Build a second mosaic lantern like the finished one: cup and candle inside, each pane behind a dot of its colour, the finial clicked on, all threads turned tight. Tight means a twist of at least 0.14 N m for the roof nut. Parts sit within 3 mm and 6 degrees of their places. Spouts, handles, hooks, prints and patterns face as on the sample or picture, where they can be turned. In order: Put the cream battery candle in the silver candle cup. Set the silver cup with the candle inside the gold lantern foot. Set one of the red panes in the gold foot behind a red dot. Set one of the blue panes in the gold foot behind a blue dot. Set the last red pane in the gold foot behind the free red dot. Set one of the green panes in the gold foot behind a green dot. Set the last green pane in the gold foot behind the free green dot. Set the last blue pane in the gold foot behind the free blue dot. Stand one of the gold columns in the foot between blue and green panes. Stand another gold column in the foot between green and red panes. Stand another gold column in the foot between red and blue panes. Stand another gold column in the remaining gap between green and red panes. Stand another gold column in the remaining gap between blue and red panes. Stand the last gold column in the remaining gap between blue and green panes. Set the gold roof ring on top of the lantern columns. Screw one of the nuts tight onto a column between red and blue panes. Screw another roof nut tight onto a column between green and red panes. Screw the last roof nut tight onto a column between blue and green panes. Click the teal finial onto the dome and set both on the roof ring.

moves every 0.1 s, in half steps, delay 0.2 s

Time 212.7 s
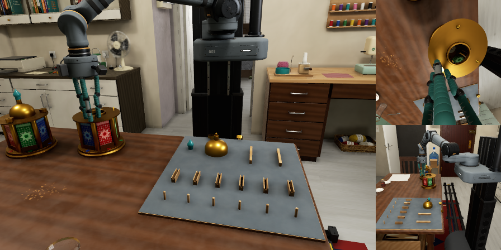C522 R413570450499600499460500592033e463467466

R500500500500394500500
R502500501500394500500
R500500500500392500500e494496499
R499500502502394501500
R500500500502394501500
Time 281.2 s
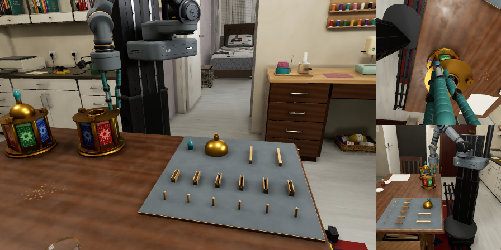C522 R424570477499600500568500426024e449445494

hold
R499500502500498500510
R499500502500490500509
R500500500502452501500
R501500498502410501500e504502498
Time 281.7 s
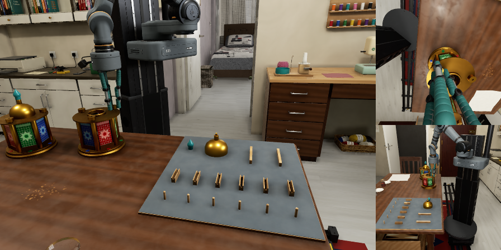C522 R424570477499600500568500426030e449445494

R501498498500390500500
R500496500501388498500
R500498500500388500500
R498500499500388500500
R500500500500388500500e504504505
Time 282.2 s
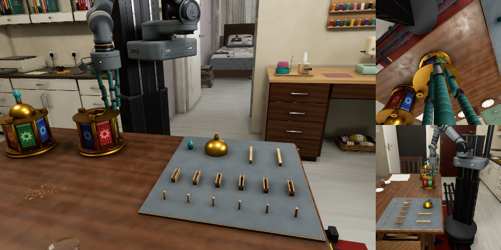C522 R424569477499600500599501512033e450445494

R500500500501388498500
R500500500501390498500
R500500500500388500500
R500500500498388499500
R502500501499388497500
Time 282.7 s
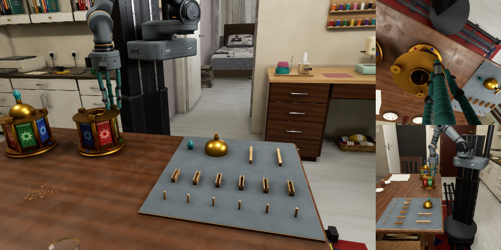C522 R424569477499600501540500592033e450445494

R500500500500388500500
R498500499500388500500
R500500500500388500500
R500500500500388500500
R500500500501388498500
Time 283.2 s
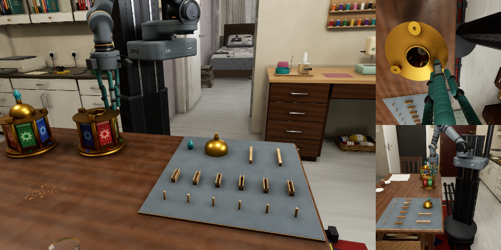C522 R424569477499600500441499580033e450444494

R500500500501388498500
R500500500500390500500
R500500500500390500500e503502502
R502500501500388500500
R500500500500388500500
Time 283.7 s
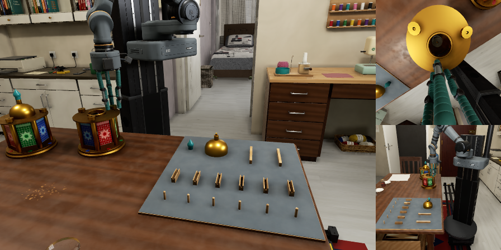C522 R424569477499600500401499490033e449444494

R499500502501388498500
R500500500501388498500
R500500500500388500500
R500500500500388500500
R500500500500388500500
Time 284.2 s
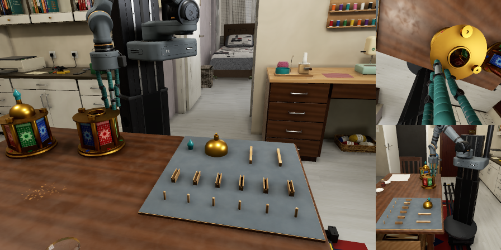C522 R424569477499600500459500409033e449444494

R500500500500396500500
R500500500500434500500
R500500500500476500485
hold
R500500500500508500500
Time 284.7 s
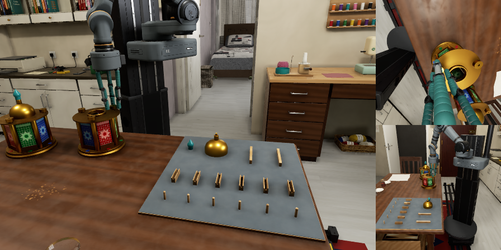C522 R424569477499600500529500404032e449444493

R500500500500548500500e504504505
R499500502500590500500
R499500502500608500500
R499500502500610500500
R499500502502612501492
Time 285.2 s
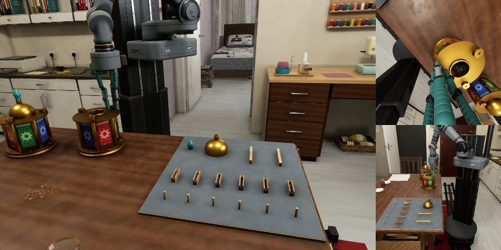C522 R424569477500600500475500403024e449444494

R499500502502612501500
R499500502500612500500
R499500502500614500500
R499500502500614500500
R499500502500612500500e502504504
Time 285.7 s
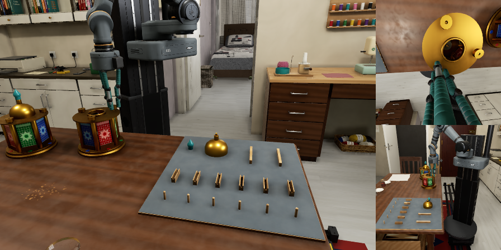C522 R424569477500600500404500473024e449444493

R499500502502612501500
R499500502501612503500
R499500502500612500500
R499500502500612500500
R499500502500612500500
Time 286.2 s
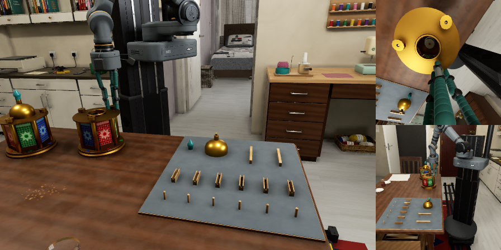C522 R424569477500600500428500570024e449445494

R499500502502612501500
R499500502502612501500
R499500502499612502500
R499500502499612502500
R499500502502612501500e503504502
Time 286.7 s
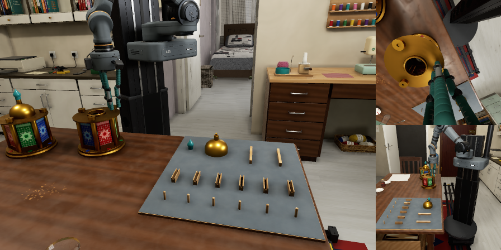C522 R424570477500600500524500597024e449444494

R499500502502612501500
R499500502499612502500
R499500502500612500500
R500500500502612501500
R500500500502612501500
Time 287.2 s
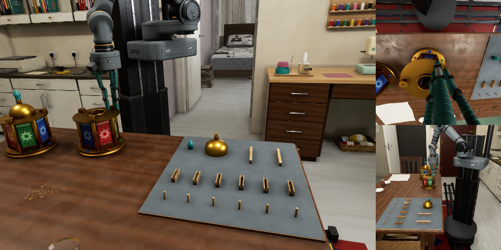C522 R424570477500600500596500528024e450445494

R499500502500612500500
R499500502500612500500
R499500502502604501500
R499500502502566501500
R499500502500524500500
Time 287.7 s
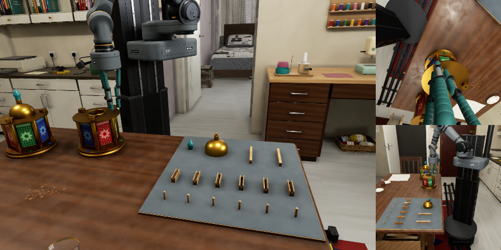C522 R424570477499600500574501433024e449445494

hold
hold
R499500502500498500510
R499500502500490500509
R500500500500452500500
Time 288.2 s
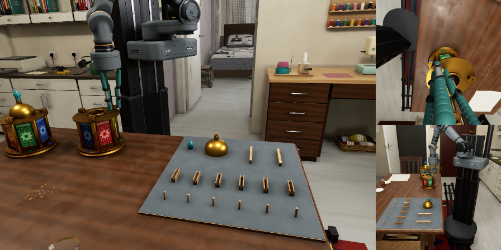C522 R424570477500600500566500425024e449445494

R500500500500412500500e506504506
R501500498500392500500
R500500500500388500500
R500502500500388500500
R500500500500388500500
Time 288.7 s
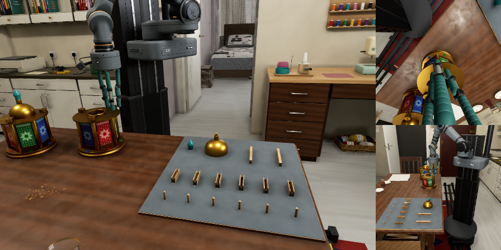C522 R424570477499600500600501491033e450445494

R500500500500388500500
R500500500500388500500
R500500500500388500500
R500500500500390500500
R500500500501390498500
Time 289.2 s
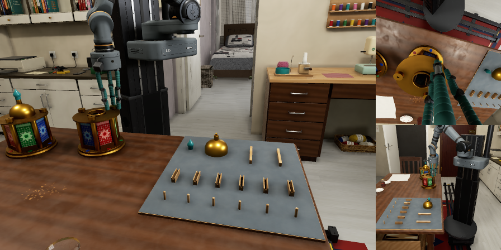C522 R424570477499600500557500582033e450445494

R500500500501388498500
R500500500500386500500
R500500500500388500500
R500500500500388500500
R500500500501388498500
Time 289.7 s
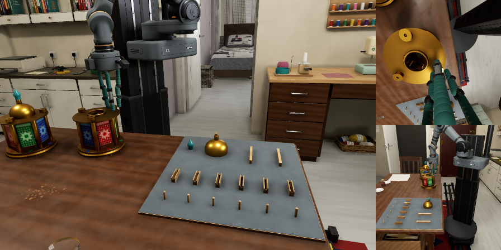C522 R424570477499600500458499591033e449445494

R500500500501390498500e500502500
R500500500501390498500
R500500500500388500500
R500500500500388500500
R500500500501388498500
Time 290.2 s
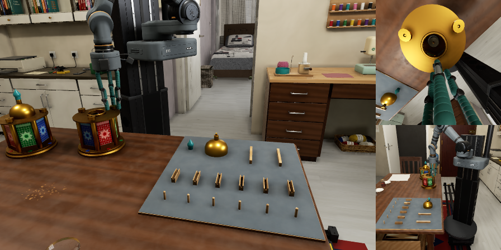C522 R424570477499600500401499510033e449445494

R500500500501388498500
R500500500500388500500e504502505
R500500500500388500500
R502500501500388500500
R500500500501388498500
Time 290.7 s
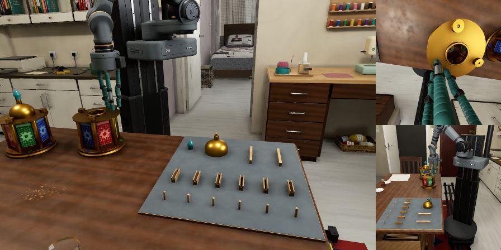C522 R424570477499600500441500419033e449445494

R498500499501388498500
R498500499500394500500
R500500500500432500500
R502500501500476500485
hold
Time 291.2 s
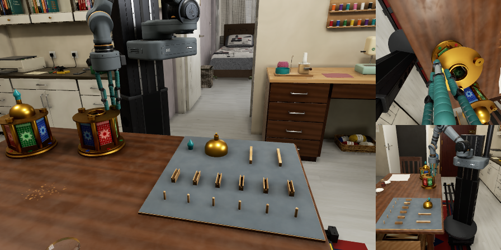C522 R424570477499600500528501404033e449444493

R500500500500510500500
R500500500500548500500
R500500500500588500500
R500500500500608500500
R500500500500612500500
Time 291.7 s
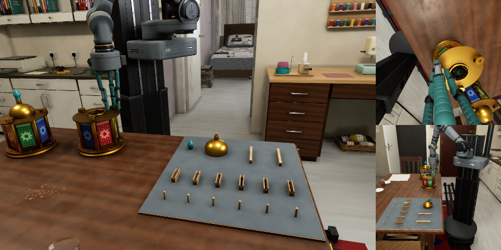C522 R424570477499600500495500400026e449444493

R500500500500612500500e506504506
R500500500500612500500
R499500502499612502490
R499500502500612500500
R499500502500612500500
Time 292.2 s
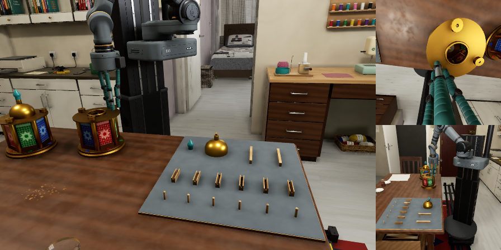C522 R424570477499600500411499453024e449445494

R499500502500612500500
R499500502500612500500
R499500502502612501500
R499500502502612501500
R499500502500612500500
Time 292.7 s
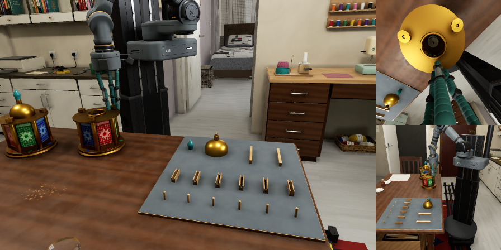C522 R424570477499600500415499553024e449445494

R499500502500612500500
R499500502500612500500e505502508
R499500502502612501500
R499500502501610503500
R499500502501612503500
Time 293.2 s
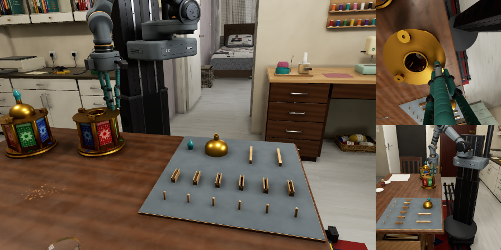C522 R424570477500600500503500600024e449445494

R499500502500612500500
R499500502500612500500
R499500502502612501500
R500500500502612501500
R500500500502612501500
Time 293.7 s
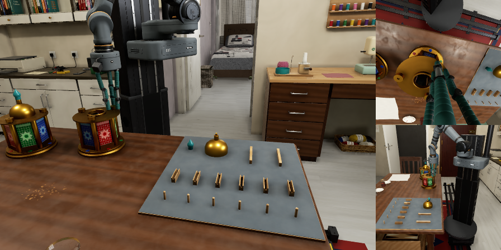C522 R424570477500600500588500548024e449445494

R499500502502612501500
R499500502502612501500
R499500502502612501500
R500500500502604501500
R500500500502566501500
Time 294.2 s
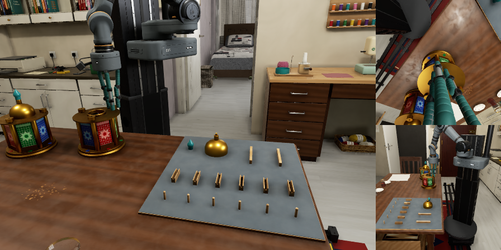C522 R424570477500600500585500448024e449445494

hold
hold
R499500502500500500500
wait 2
R500500500500500500510
R500500500500492500509
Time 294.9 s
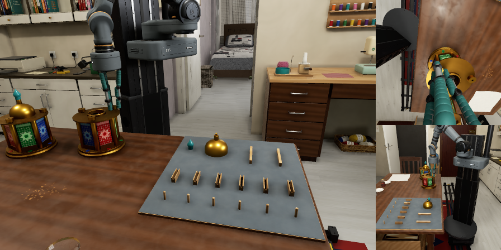C522 R424570477499600500567500426024e449445494

R500500500500452500500e503502502
R500500500500412500500
R500498500500392500500
R500498500500388500500
R500500500500388500500
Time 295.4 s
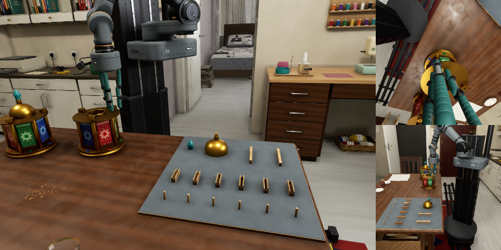C522 R424570477499600500596501471033e450445494

R500500500500390500500
R500500500500388500500
R500500500500388500500
R500500500501388498500e504506505
R500500500501388498500
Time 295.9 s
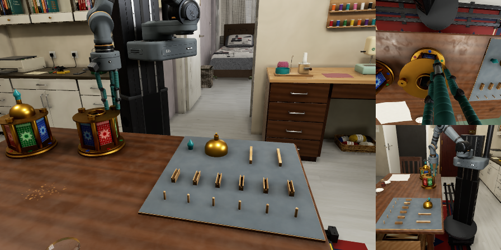C522 R424570477499600500573501568033e449445494

R500500500500388500500
R500502500500390500500
R500500500500390500500
R499500502500388500500
R499500502501388498500
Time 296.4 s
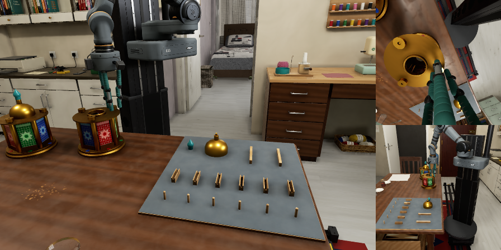C522 R424570477499600500479499598033e450445494

R500500500501388498500
R499500497500388500500
R500500500500388500500
R500500500501388498500
R500500500501388498500
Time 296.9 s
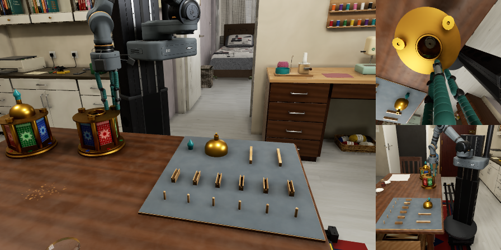C522 R424570477499600500405499530033e450445494

R500500500500388500500
R500500500500388500500
R500500500501388498500
R500500500501390498500e504506505
R500500500500390500500
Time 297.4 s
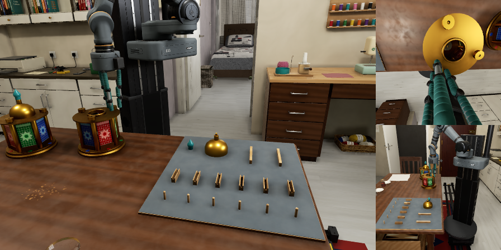C522 R424570477499600500426500433033e449444493

R502500501500388500500
R500500500500388500500
R498500499500396500500
R500500500500434500500
R502500501500474500485
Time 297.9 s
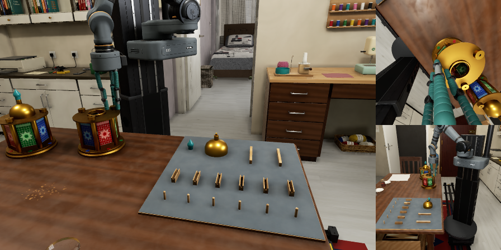C522 R424570477499600500518500402033e449445494

hold
R500500500500510500500
R498500499500548500500
R500500500500588500500
R500500500500608500500
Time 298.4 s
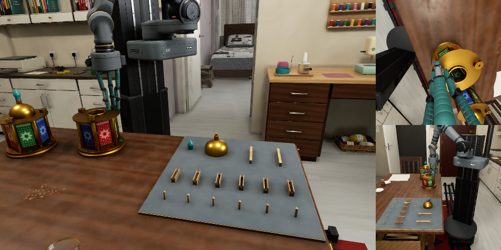C522 R424570477499600500515500401024e449445494

R500500500500612500492
R499500502500612500500
R499500502500612500500
R499500502500612500500
R499500502500612500500
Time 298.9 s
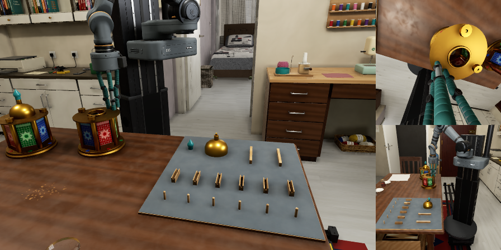C522 R424570477499600500423500436024e449445494

R499500502500612500500
R499500502500612500500
R499500502502612501500e507504504
R499500502502614501500
R499500502499614502500
